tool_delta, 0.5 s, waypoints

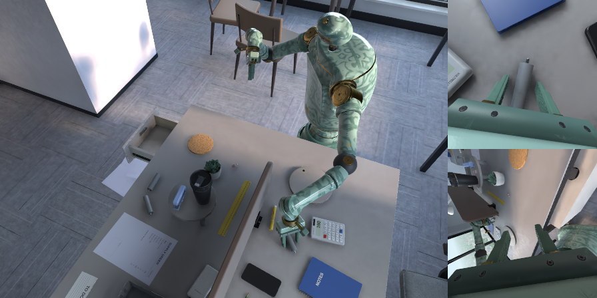R 138 1056 1326, -6 69 -72, -9 72 69, 50. L 279 1298 519, 11 94 -34, -95 0 -30, 53. Base. Camera 2053, 0 78 62, 100 1 0

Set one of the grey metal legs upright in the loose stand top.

R500500500 L500500500500500500455 B500500500
